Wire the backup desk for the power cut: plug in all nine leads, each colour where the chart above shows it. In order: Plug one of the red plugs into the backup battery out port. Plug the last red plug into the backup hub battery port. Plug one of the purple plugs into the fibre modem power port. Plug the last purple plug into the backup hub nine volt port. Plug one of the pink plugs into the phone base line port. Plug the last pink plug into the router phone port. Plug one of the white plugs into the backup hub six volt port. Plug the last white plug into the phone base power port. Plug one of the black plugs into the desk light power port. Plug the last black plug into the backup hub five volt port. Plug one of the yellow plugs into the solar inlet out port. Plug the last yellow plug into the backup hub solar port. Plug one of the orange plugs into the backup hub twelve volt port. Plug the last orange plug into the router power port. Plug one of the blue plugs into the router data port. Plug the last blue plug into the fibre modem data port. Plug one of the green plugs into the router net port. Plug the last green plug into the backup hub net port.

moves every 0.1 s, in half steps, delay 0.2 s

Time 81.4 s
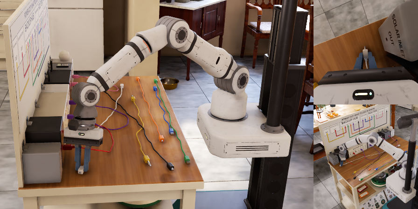C522 R448680551497597475401500513014e516586621

R506496497
R510490493
R511476479
R509462468500504500500
R503450462500512500500
R500444467500520500500
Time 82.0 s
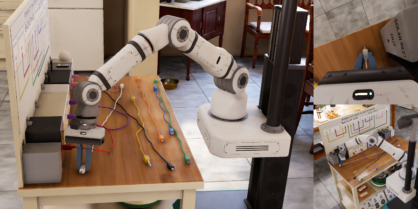C522 R450678549497597475401500513014e517585620

R495444486499530499500
R491448508497536500500
R488458535499536501500
R486470556500536500500
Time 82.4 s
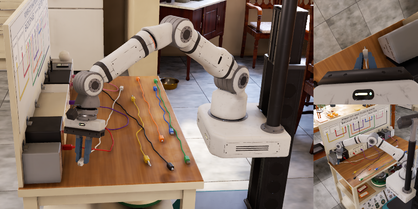C522 R450667543493597476404500527014e519584618

R484482578500536500500
R484492595501534499500
R483498604501532499500
R483502607500532500500
